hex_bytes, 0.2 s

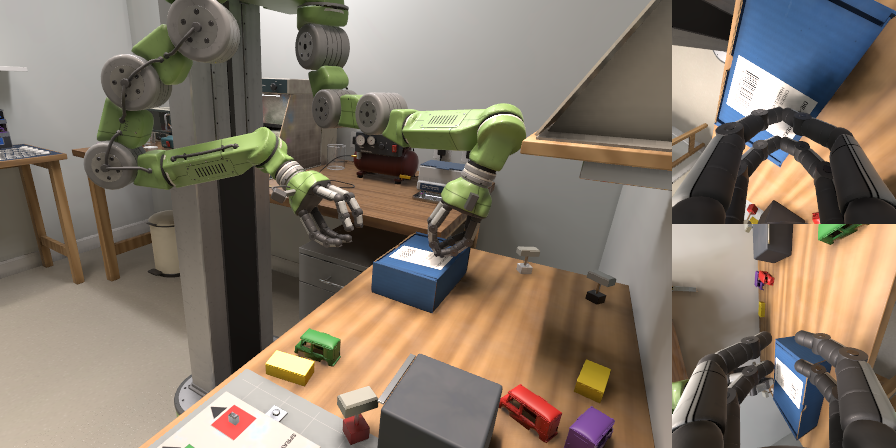R 29 271 702, 69 51 -51, -47 86 21, 24, tips 19 -20 146, 18 20 147, -18 20 147, -18 -20 146. L 227 317 740, -30 95 4, 94 30 -14, 0, tips 19 3 144, 18 -6 146, -18 -8 146, -18 1 144. Base. Camera 1199, 1 34 94, 100 -3 0

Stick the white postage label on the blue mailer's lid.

800800800800800800CF08008008008008008008008008008008008007F183082D6EA86C952FFF8008B48738007198C08007198C08008E78B3800800800
